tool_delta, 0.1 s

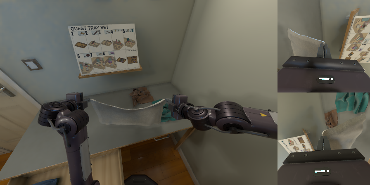R 162 391 350, -26 49 83, 0 86 -51, 2. L -291 389 353, 1 57 82, 1 -82 57, 3. Base. Head 0 43. Camera 1515, 0 68 73, 100 0 0

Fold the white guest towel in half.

R504499499501499499498 L499500500500501500497 B500500500
